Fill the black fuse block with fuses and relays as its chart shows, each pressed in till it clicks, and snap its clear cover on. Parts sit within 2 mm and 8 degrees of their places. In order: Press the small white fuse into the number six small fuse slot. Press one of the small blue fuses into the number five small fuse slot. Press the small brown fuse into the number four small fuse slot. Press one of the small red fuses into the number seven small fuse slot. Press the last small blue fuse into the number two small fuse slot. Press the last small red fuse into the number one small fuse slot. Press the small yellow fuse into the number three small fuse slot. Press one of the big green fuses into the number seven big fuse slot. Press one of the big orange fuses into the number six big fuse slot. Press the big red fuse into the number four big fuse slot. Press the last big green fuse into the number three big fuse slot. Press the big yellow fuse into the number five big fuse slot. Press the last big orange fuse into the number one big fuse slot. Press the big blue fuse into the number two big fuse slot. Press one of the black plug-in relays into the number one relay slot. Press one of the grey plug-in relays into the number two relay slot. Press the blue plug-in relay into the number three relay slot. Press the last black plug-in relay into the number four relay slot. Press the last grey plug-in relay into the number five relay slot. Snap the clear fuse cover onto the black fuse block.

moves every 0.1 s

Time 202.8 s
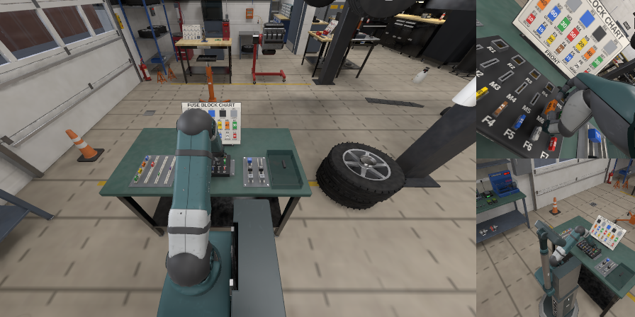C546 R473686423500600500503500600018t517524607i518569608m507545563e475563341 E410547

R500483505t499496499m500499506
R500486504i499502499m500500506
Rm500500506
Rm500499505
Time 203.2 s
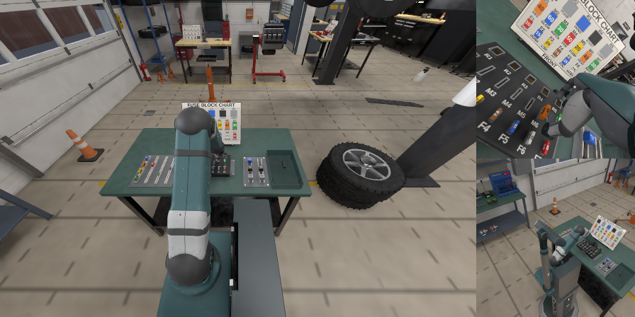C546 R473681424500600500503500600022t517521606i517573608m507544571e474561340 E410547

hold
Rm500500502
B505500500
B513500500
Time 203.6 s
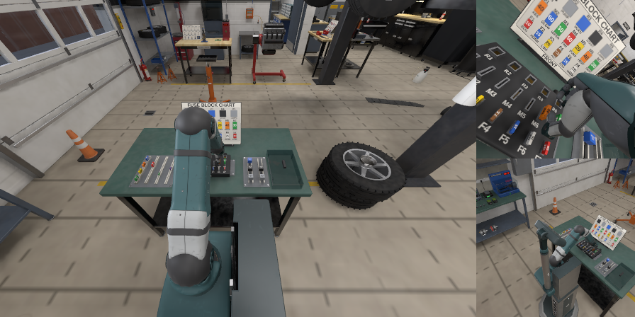C546 R473681424500600500503500600022t517521606i517573608m507544574e474561340 E410547

B523500500
B532500500
B540500500
B547500500
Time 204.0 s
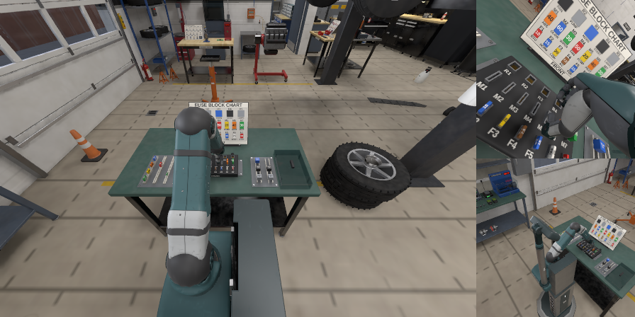C546 R473681424500600500503500600022t517521606i517573608m507544574e477561340 E410547

B554500501
B560500501
B565500501
B568500500
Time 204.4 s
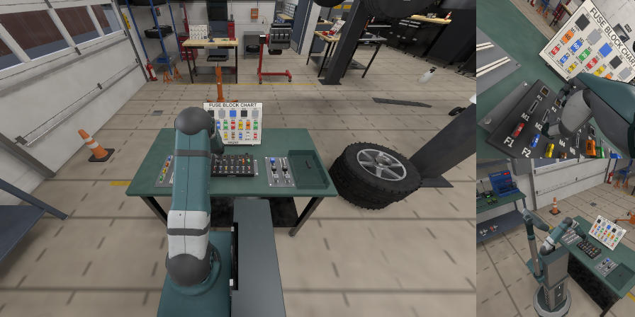C546 R473681424500600500503500600022t517521606i517573608m507544574e478561340 E410547

B570500500
B571500500
B570500501
B568500501
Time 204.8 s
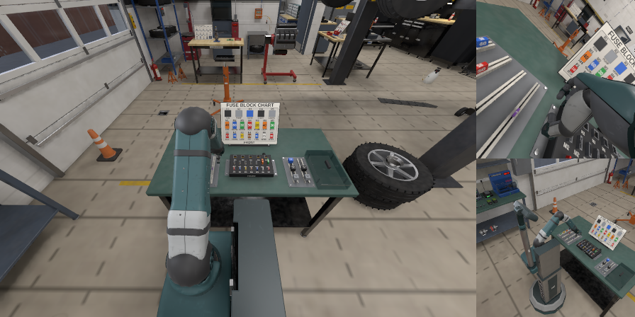C546 R473681424500600500503500600022t517521606i517573608m507544574e479561340 E410547

B565500501
B562500500
B555500500
B549500500
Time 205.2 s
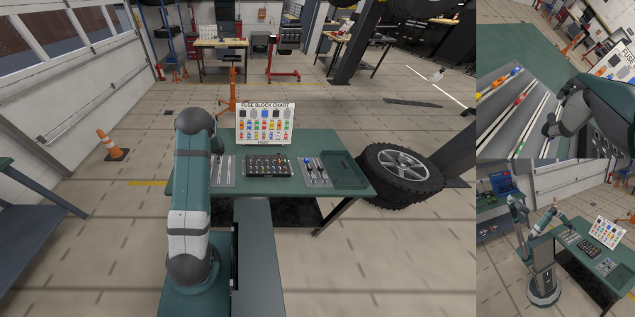C546 R473681424500600500503500600022t517521606i517573608m507544574e478561340 E410547

B541500501
B534500500
B525500500
B515500500
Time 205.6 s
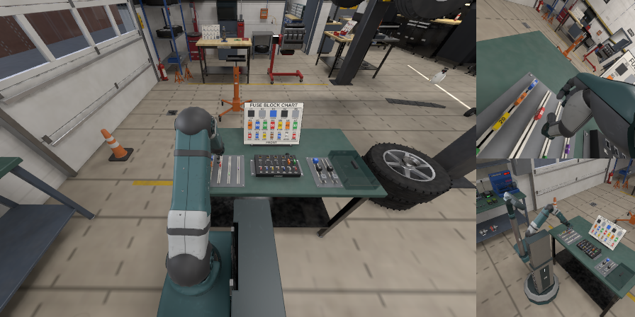C546 R474681424500600500503500600022t517521606i517573608m507544574e476561340 E410547

B506500500
hold
hold
hold
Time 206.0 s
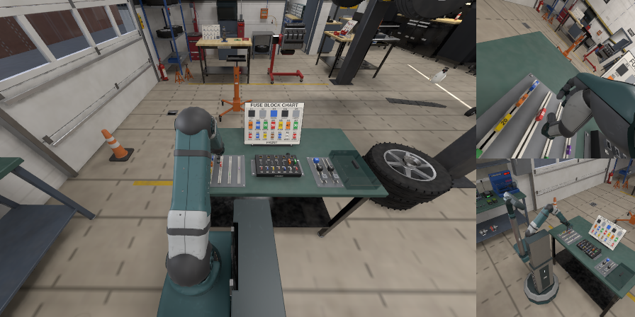C546 R473681424500600500503500600022t517521606i517573608m507544574e474561340 E410547

hold
R503510501
R505520502500501500500
R505526502
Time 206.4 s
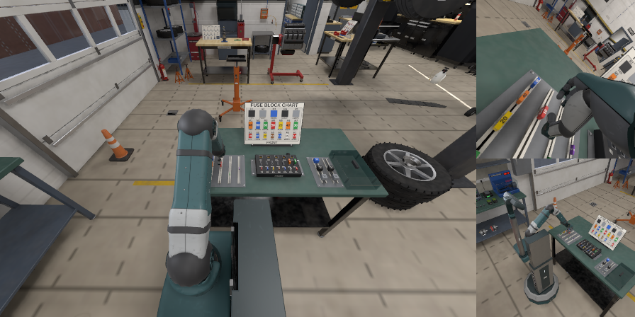C546 R474687425500600500504500600022t517521606i517573608m507544574e475563342 E410547

R503527501
R501522499
R500515500
R500507500
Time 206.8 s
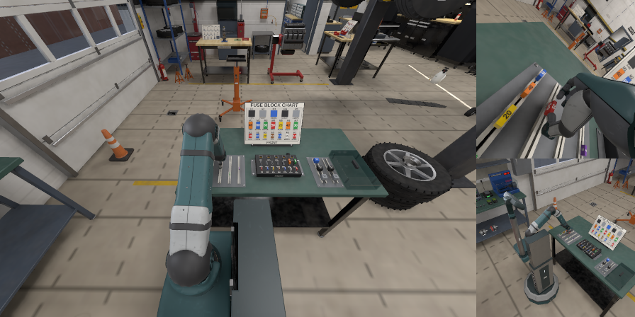C546 R475695425500600500504500600022t517521606i517573608m507544574e475569346 E410547

hold
hold
Rt501505500i501495500
hold
Ri500495500
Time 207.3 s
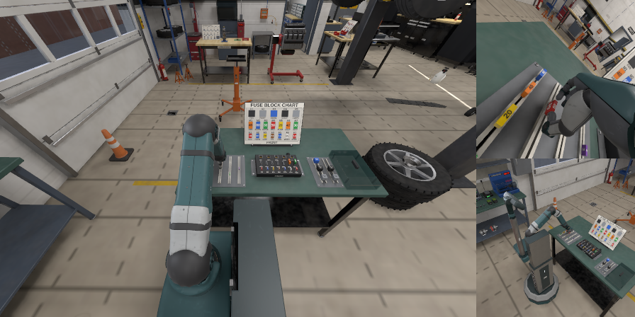C546 R475695425500600500504500600017t517524606i517569608m507544574e475570346 E410547

Rt500502500i500495500
Ri501495500
Rt500499500i500499500
Rt500500499i500499499
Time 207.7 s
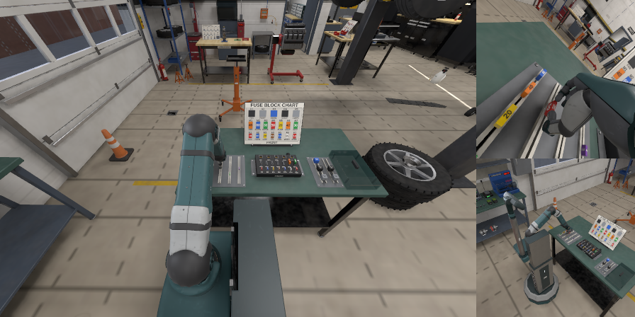C546 R475695425500600500504500600014t517525607i518565608m507544574e475570346 E410547

Rt500503498i500497498m500500497
R500498500t500504499i501495498
R500490500t500504499m500500497
R500479500t500505499i501493498m500500497
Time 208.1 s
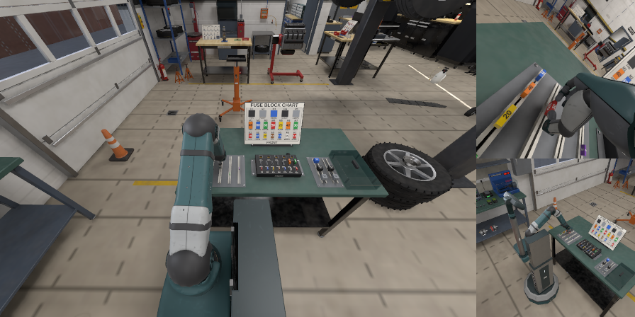C546 R475694425500600500504500600014t517526607i518566608m507544571e475569346 E410547

R499466499t500505498m500500497
R496459498m500500497
R494464497500499500500
R493474496i501493497m500500497
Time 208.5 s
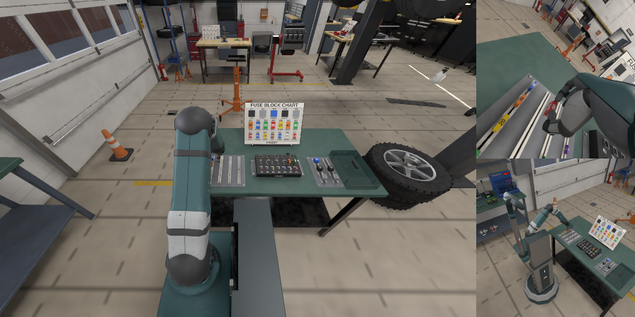C546 R473679424500600500503500600014t518526607i517566608m507544567e475559338 E410547

R495486497
Rm500500497
hold
hold
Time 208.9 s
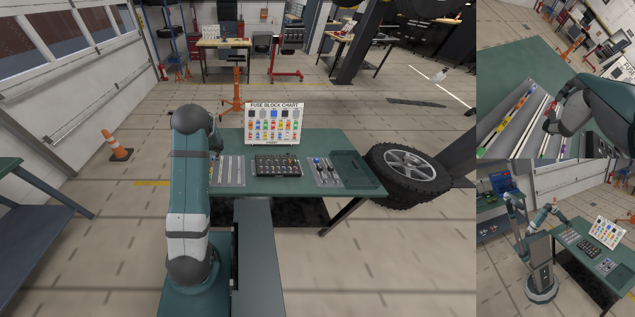C546 R472675423500600500503500600014t518526607i517566608m507544564e474557336 E410547

R500500501500500500500m500501499 B498500500
B491500500
R500500500 B480500500
B469500499
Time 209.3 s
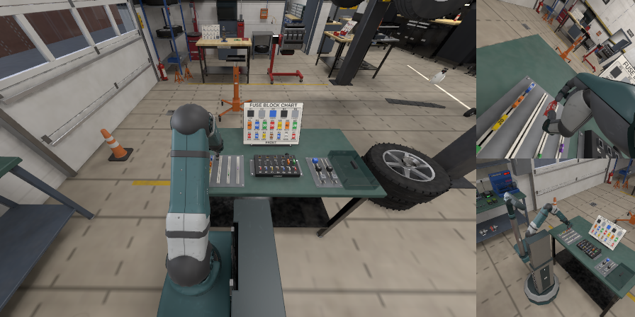C546 R473675424500600500503500600014t518526607i517566608m507545563e475557336 E410547

B460500499
B452500499
B445500499
B439500498
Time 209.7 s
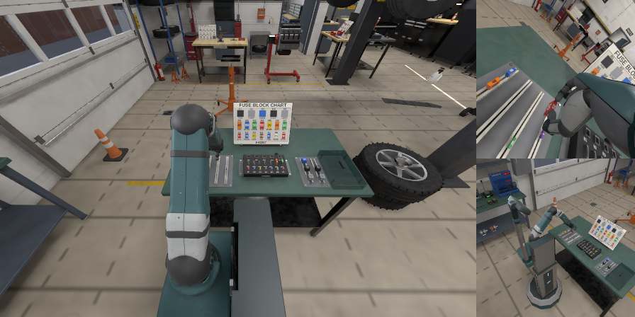C546 R472675424500600500503500600014t518526607i517566608m507545563e475557336 E410547

B434500498
B432500498
B431500498
B432500498
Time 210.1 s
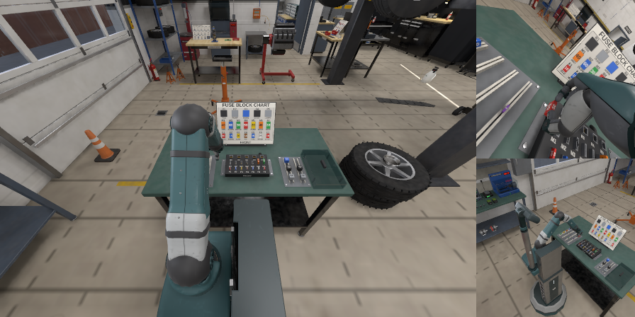C546 R472675424500600500503500600014t518526607i517566608m507545563e474557336 E410547

B434500499
B438500499
B444500499
B451500499
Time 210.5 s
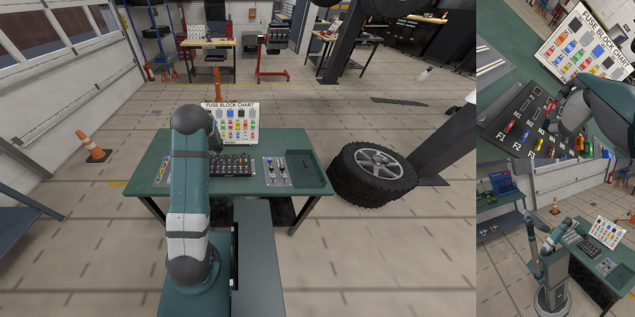C546 R472675424500600500503500600014t518526607i517566608m507545563e473557336 E410547

B459500499
B468500499
B479500499
B489500500
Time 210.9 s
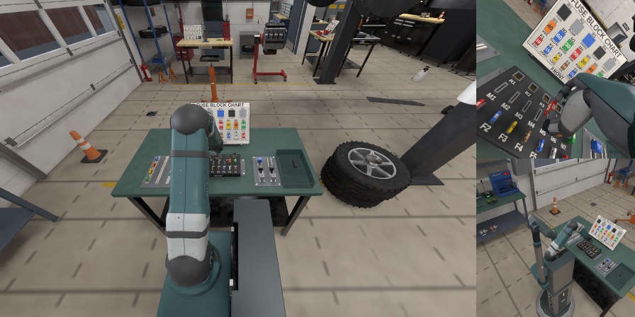C546 R472675423500600500503500600014t518526607i517566608m507545563e473557336 E410547

hold
hold
hold
hold
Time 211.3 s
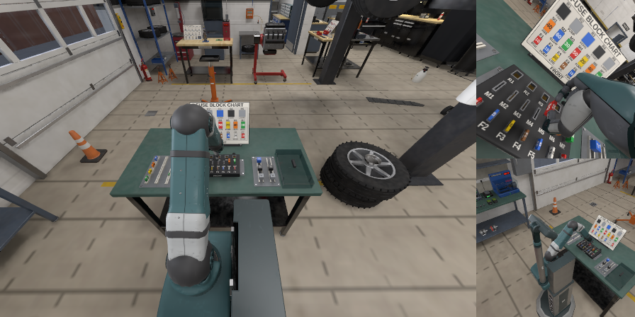C546 R472675424500600500503500600014t518526607i517566608m507545563e474557336 E410547

R500501500
R498508499
R496515499500499500500
R496517500
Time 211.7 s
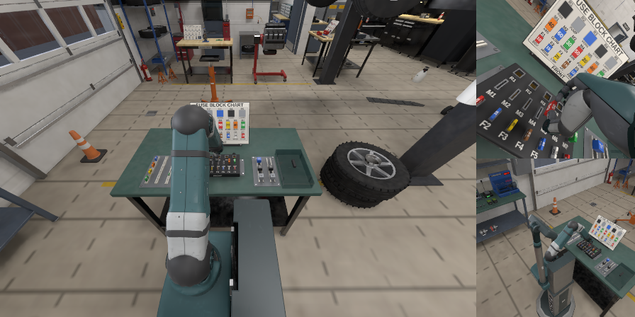C546 R472677423500600500502500600014t518526607i517566608m507545563e474558338 E410547

R498515500
R499511499
R500507499
R500503500
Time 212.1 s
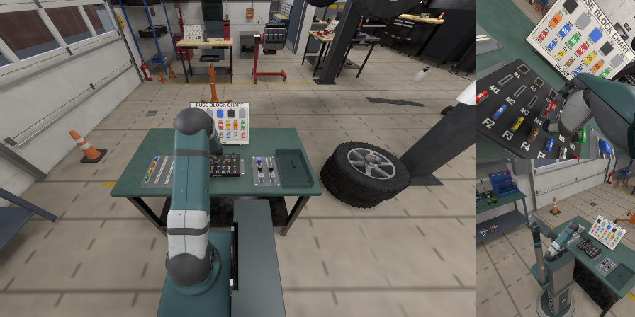C546 R471683423500600500502500600014t518526607i517566608m507545563e473561340 E410547

hold
hold
R500501500t499508496i502490495
Rt500517492i504482490m500500502
R501502500t502526486i506475483
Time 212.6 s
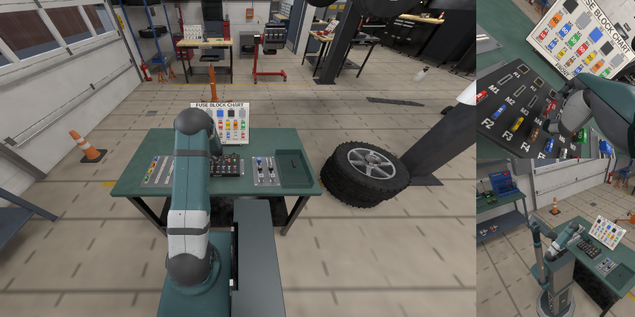C546 R471684423500600500502500600014t517526607i519565608m507545564e473562340 E410547

R501503500t502528484i504473481m500500501
R500506499t503529483i502473481m500500499
R500508499m500500498
R500511499
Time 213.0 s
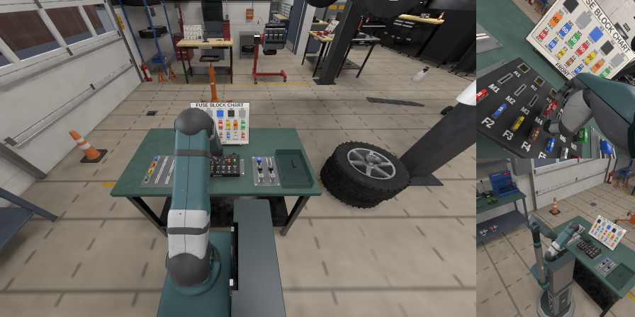C546 R471685424500600500502500600014t516526608i519565608m507545564e474562341 E410547

R500512500t504530481i505473482
R500514499
R500516500
hold
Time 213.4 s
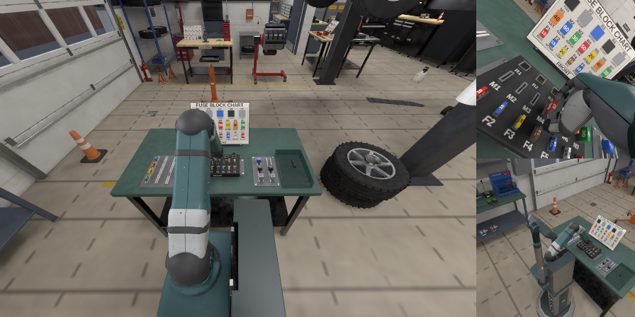C546 R471687424500600501502499600014t517527607i517567608m507545563e473564343 E410547

Rt503528484i506471481
hold
hold
R500504499t501516493i503483492
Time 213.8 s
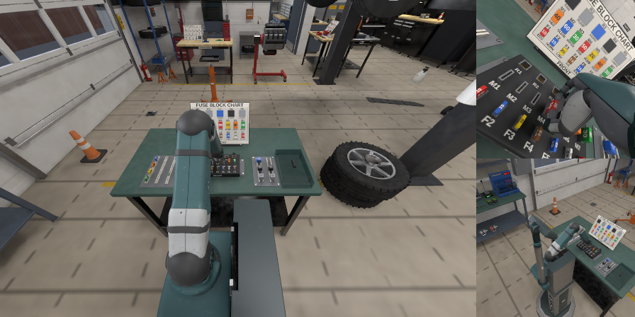C546 R471687424500600501502499600013t518527607i518567609m507545563e474564343 E410547

R500501499t499500500i500499500
R500500499t499498500i499502500
R499499498t499495500i499504500
R500492495t499493501i499506499m500499503
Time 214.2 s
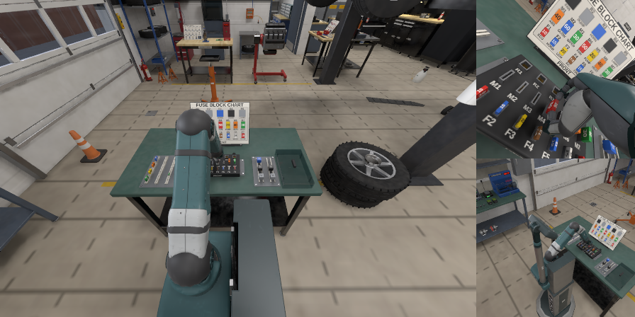C546 R471687423500600500502500600019t517524607i517570609m507545563e474563342 E410547

R500485490t500496500m500499506
R501486476m500500506
R502492462i500500499m500500506
R502497456i500499500m500500505
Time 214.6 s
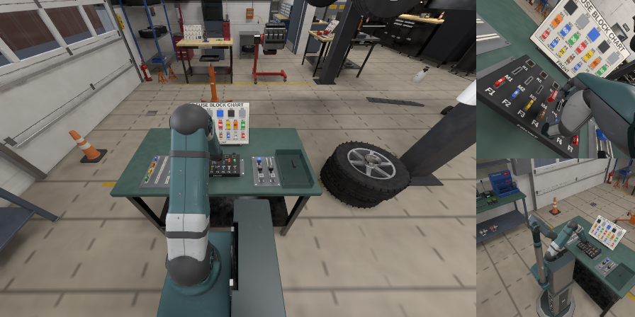C546 R472682411500600501502499600022t517521607i517573607m507544571e474556336 E410547

R502498456500501500500m500500504
R501498463
R501499473t500501500
R501500486499500500500
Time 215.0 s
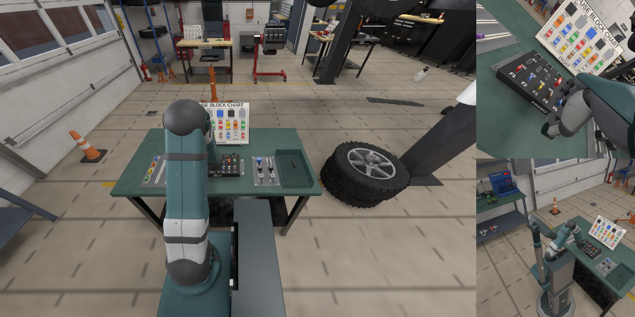C546 R472681397500600501503499600022t517521607i517572608m507544574e474550329 E410547

hold
R500500500m500500501
hold
hold
B505500500
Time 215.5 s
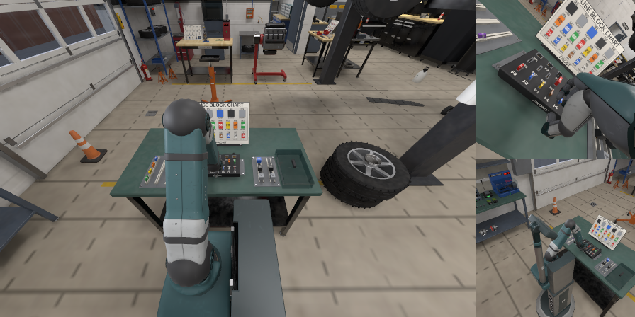C546 R472681396500600500503500600021t517522607i517572608m507544574e474550328 E410547

B513500500
B523500500
B532500500
B540500501
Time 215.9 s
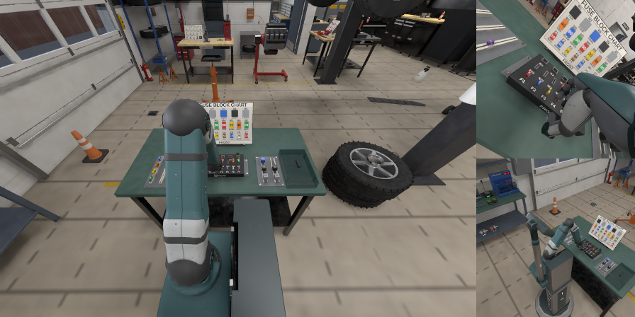C546 R472681396500600500503500600021t517522607i517572608m507544574e474550328 E410547

B548500501
B555500501
B560500501
B564500501
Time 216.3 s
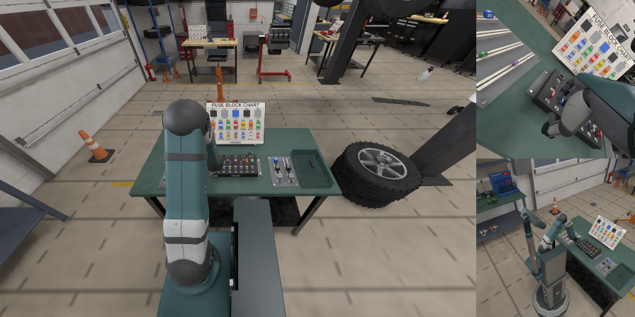C546 R472681396500600500503500600021t517522607i517572608m507544574e474550328 E410547

B567500501
B570500501
B571500502
B570500502
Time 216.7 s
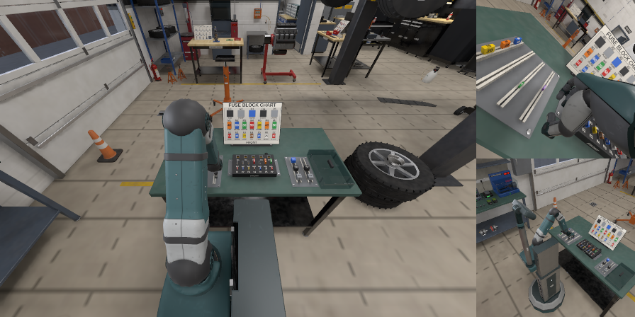C546 R472681396500600500503500600021t517522607i517572608m507544574e474550328 E410547

B567500501
B564500501
B559500501
B554500501
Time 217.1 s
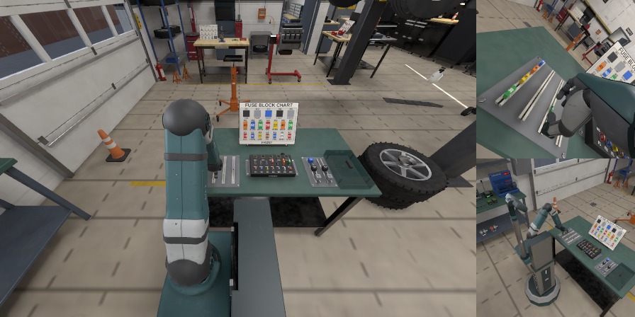C546 R472682396500600500503500600021t517522607i517572608m507544574e474550328 E410547

B547500500
B540500500
B531500501
B522500501
